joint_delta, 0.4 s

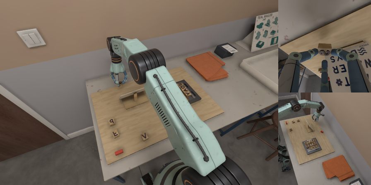R joints -4 59 45 7 82 147, 609 76 93, -24 11 -96, -80 -59 14, 35, tips 0 -28 146, 22 15 146, -19 11 144. Torso joints 287. Base. Camera 41 180 711, 56 -25 -79, -40 -92 0

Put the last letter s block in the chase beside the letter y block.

R590444606467464355485t500505498i496493498m499500500 B500500500
